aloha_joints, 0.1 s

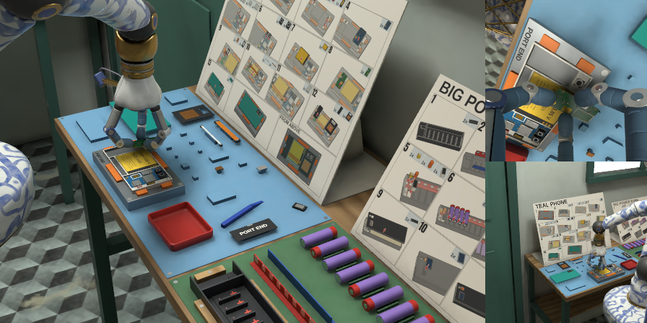R joints -109 -49 -106 122 -56 61 48, 412 -89 44, -6 1 -100, 98 -21 -6, 25, tips 0 -22 132, 17 9 132, -18 9 132. Torso joints 479. Base. Camera -206 -1054 717, 57 62 -53, 73 -68 0
[-1.909, -0.863, -1.849, 2.133, -0.981, 1.068, 0.830, 0.17, 0.000, -0.022, 0.132, 0.017, 0.009, 0.132, -0.018, 0.009, 0.132, 0.479, 0.000, 0.000, 0.000]

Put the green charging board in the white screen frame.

[-1.908, -0.840, -1.827, 2.227, -0.957, 1.040, 0.888, 0.07, 0.000, -0.020, 0.131, 0.013, 0.007, 0.130, -0.013, 0.008, 0.130, 0.479, 0.000, 0.000, 0.000]
